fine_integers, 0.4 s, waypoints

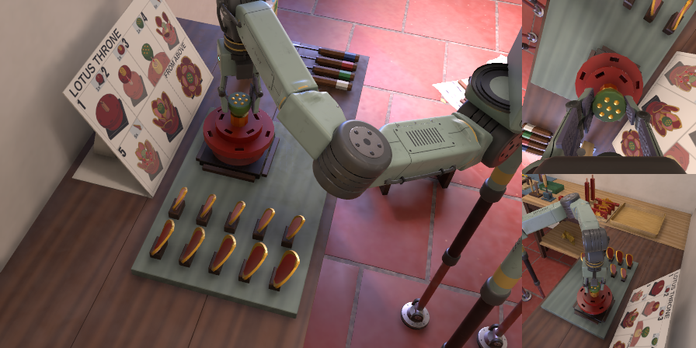R 714 -2 175, 0 0 -100, 89 45 0, 49. Base. Camera 486 835 971, 13 -63 -76, -97 -26 5
71366,-187,17533,-16436,-26716,21,4858,0,0,0

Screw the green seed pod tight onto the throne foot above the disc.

71534,-194,17418,-26481,-16794,148,3951,33,-8,-1
